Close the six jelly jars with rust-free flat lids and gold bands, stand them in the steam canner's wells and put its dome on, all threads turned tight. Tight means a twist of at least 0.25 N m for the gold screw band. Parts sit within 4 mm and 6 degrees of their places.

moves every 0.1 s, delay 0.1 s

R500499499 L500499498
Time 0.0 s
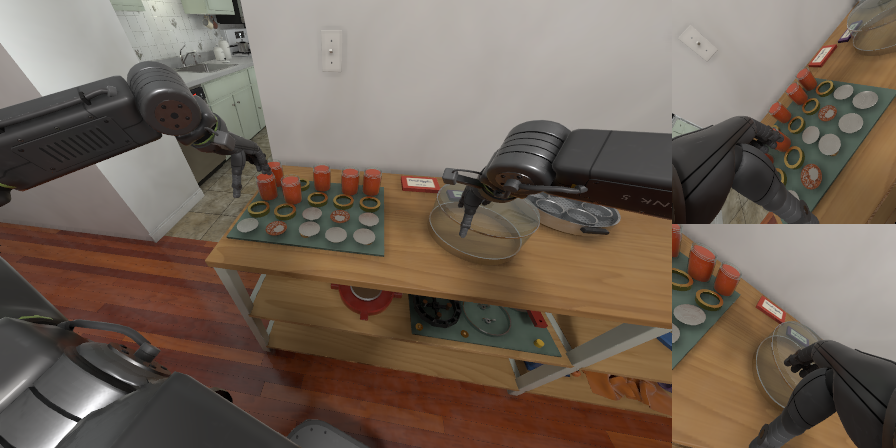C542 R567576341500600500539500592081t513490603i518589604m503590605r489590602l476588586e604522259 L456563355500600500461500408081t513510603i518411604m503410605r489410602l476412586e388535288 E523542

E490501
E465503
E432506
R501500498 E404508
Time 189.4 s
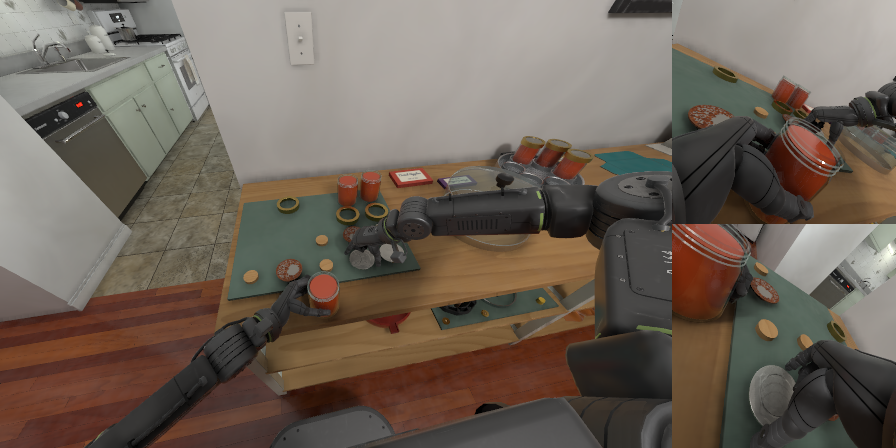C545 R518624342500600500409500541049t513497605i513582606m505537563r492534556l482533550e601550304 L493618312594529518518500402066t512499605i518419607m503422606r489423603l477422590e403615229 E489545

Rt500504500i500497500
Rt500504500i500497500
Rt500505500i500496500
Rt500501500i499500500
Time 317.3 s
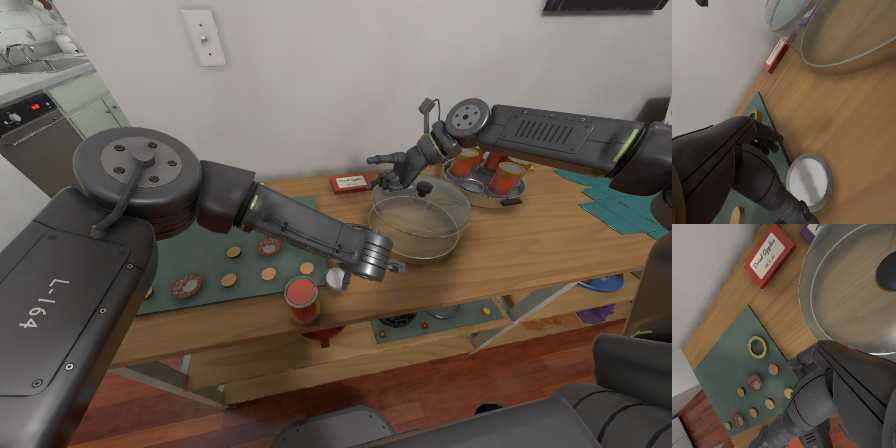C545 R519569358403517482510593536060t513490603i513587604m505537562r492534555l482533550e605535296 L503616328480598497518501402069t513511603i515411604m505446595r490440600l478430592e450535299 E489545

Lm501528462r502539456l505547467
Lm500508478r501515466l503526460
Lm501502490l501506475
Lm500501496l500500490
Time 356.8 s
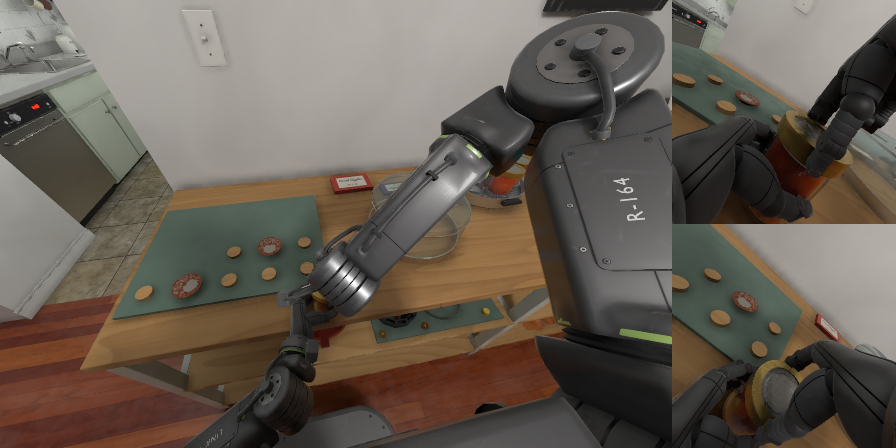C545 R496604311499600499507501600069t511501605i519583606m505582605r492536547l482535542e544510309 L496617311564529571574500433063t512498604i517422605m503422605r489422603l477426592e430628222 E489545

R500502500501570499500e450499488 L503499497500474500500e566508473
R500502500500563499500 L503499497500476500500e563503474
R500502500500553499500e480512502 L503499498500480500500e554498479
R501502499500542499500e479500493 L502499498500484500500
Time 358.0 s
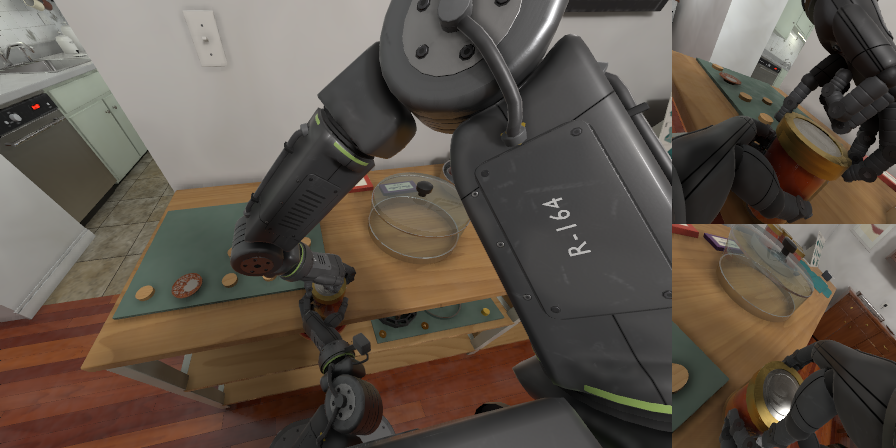C545 R496604311501600500596499530068t505501604i521581607m507582605r492536547l482535542e523507299 L496617311526529592596501472063t512498604i517423605m503423605r489422603l477427592e460628211 E489545

L500499499500500500500
Rt516535497i496486502
hold
Rt516536496m497480498
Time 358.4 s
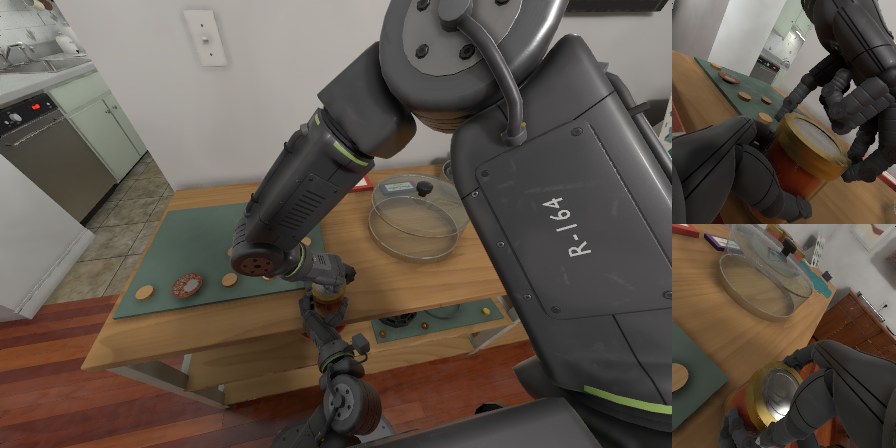C545 R496604311501600500595499530068t507501605i521582606m506582605r492536547l482535542e523506299 L496617311528529592596500471063t512498604i517423605m502422605r489422603l477427592e459628211 E489545

Lt504465495i500518499
Lt502483500i500509501m500505500r500502500
Rt516536496 L500500499t500501500i500499500m500499500r500499500l500499500
hold
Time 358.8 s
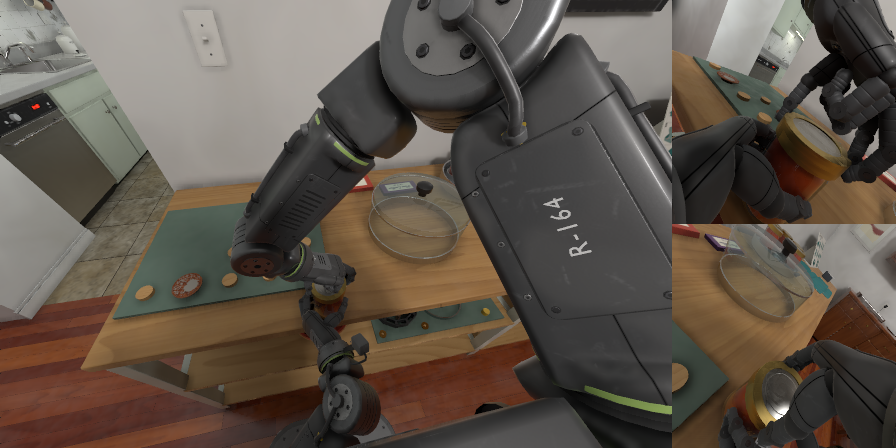C545 R496604311501600500595499530069t509501605i520582606m505581605r492536547l482535542e523506299 L496617311528529592596500471064t511498604i517422605m502422605r489422603l477427592e459628211 E489545

L501500499t500502500i500499500m500499500r500499500l500498500
Rt505536496m500483499 Lt500502500i500499500m500499500r500498500l500498500
Rt501536496 Lt501503500i500498500m500498500r500496500l500497499
Lt501509500i500495500m500492500r500493500l500492496
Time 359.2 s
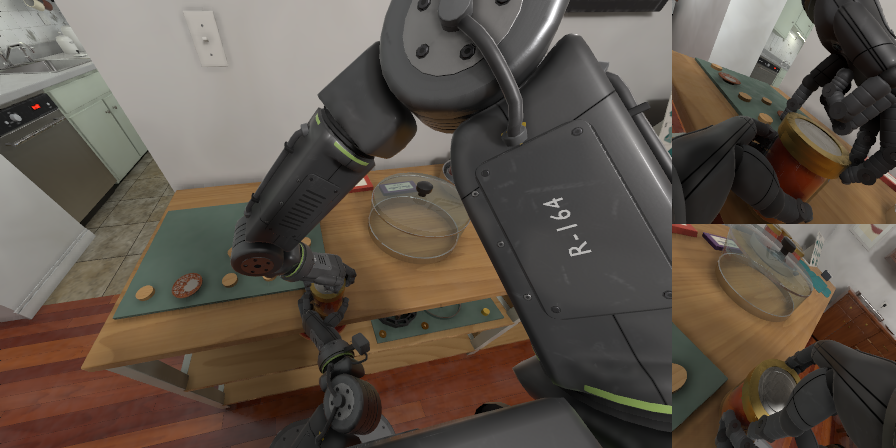C545 R496604311501600500596499529069t519500605i518583606m503580605r492536547l482535542e523507300 L496617311526529592596501472070t511501604i518419605m502418605r489419603l477424591e460628212 E489545

Rt498536496i500484502m502484499 Lt501510499i500493499m501489500r500493500l500488494
Li500493499m501493500r500493500l499489495
Rt497536496
Lt501500500i500499500m500501500
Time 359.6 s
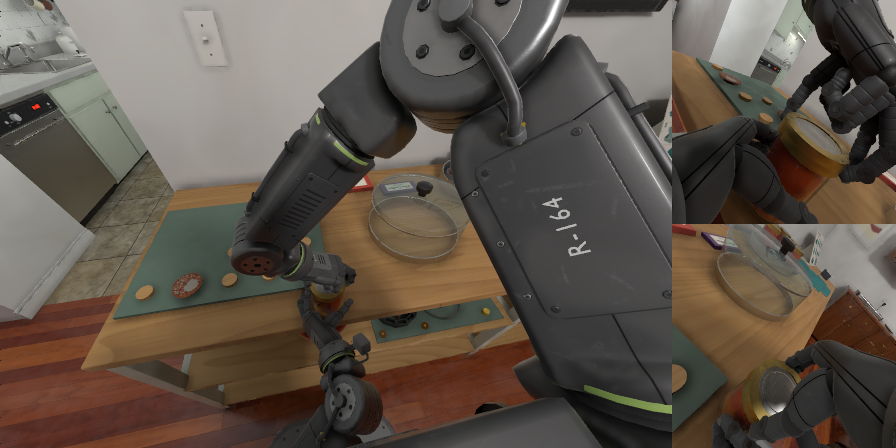C545 R496604311501600500596499528068t518500605i518582606m504580605r492536547l482535542e523507300 L496617311526529592596501472081t512511603i518411604m503409605r489411603l477415587e460628211 E489545

Rt496536496i500485502
R500499499
R500495499t495536496m502483498
R501487499e511497503
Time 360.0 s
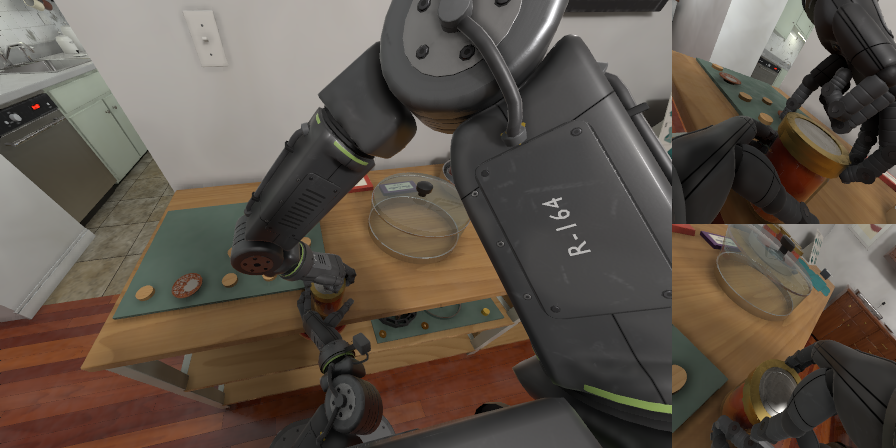C545 R496604311500600500596500528068t515501605i519582606m504581605r492536547l482535542e523506299 L496617311526529592596500472081t513510603i518411604m503410605r489410603l476412586e460628211 E489545

R501477499e517493503
R503466502500498500500e520485496
R506459508500495500500e520475485
R513456518500489500500e524470479 L497497500
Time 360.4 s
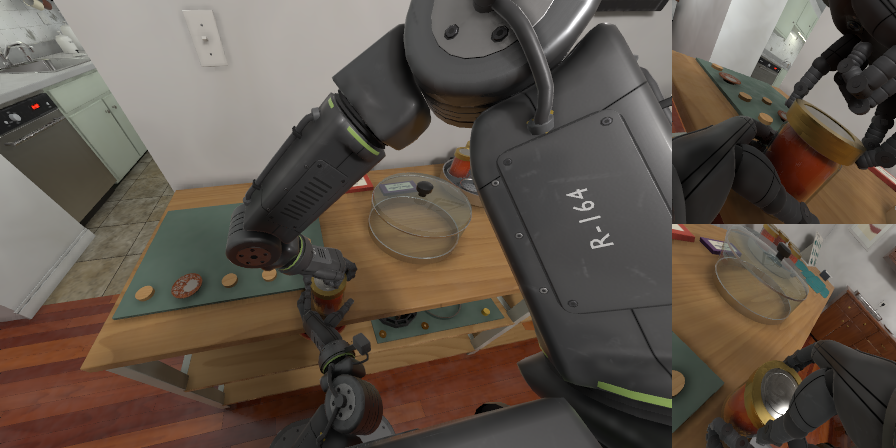C545 R496597312500600500596500529068t510501605i520582606m505581605r492536547l482535542e529502298 L496617310526529592596500472081t513510603i518411604m503410605r489410603l476412586e460628211 E489545

R520454529500483500500t503535496i499486502m500481498e530468475 L493494502500499500500
R528457541500475500500e541474481 L483488507500500500500
R534462551501469500500e552482490 L472482511500502500500
R539468557501464500500e561492497 L459475516500506500500
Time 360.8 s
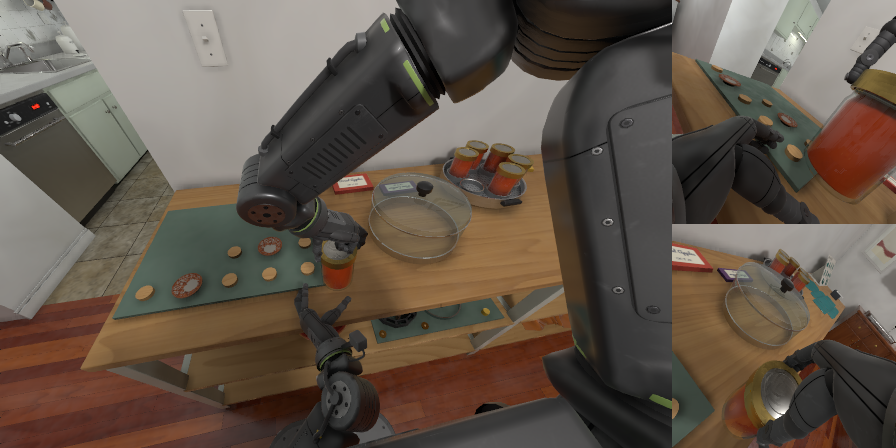C545 R505580325500600499584501554068t510501605i520582606m505581605r492536547l482535542e543493292 L491613313527529592596500472081t513511603i518411604m503410605r489410603l476412586e458629212 E489545

R541472560501461500500e569501502 L447470518500511500500
R541475561501459500500t504535496e574512505 L438468520500517500500e435501519
R541477561501458500500e579525509 L433467520501523500500e409492524
R541479562502458500500e583542513 L432470521501529500500e383474524
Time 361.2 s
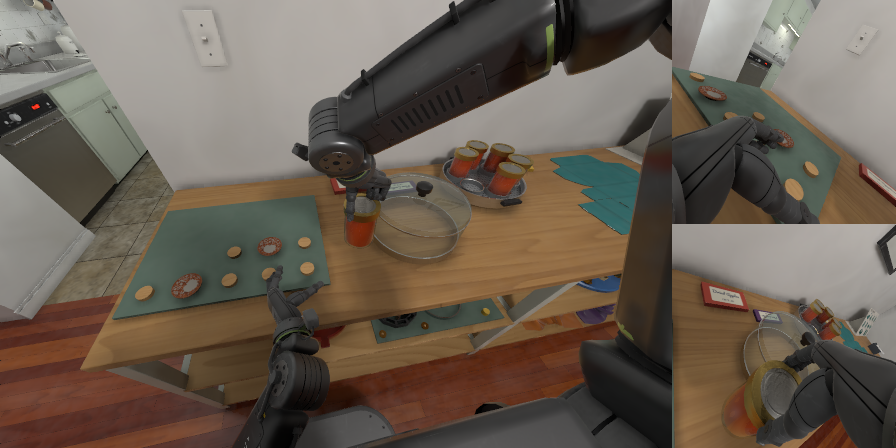C545 R517573344499600499555502583068t511501605i520582606m505581605r492536547l482535542e568495293 L474605319540530587591499458081t513511603i518411604m503410605r489410603l476412586e437629218 E489545

R542480563502458500500e580557516 L432472521501534500500e365446518
R544482564502460500500e568563515 L436476519500535500500e370423509
R546484565502463500500e550561513 L442480516500532500500e390409502
R545488561502467500500 L453486512500525499500
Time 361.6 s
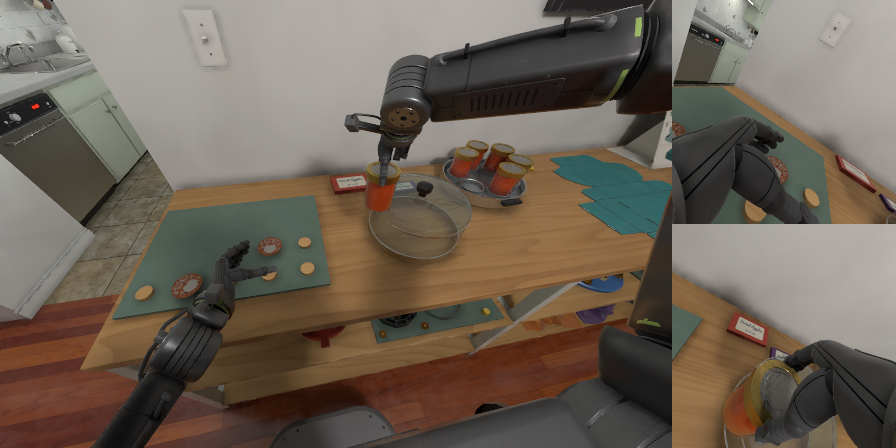C545 R532566369500600498503502600068t512501605i520583606m505581605r492536547l482535542e592515298 L451596326573530561564501423081t513511603i518411604m503410605r489410603l476412586e394607222 E489545

R541492555502472500500 L464492509500517499500
R532495544502478500500 L476497505500509499500
R522498531502485501500
R513499518
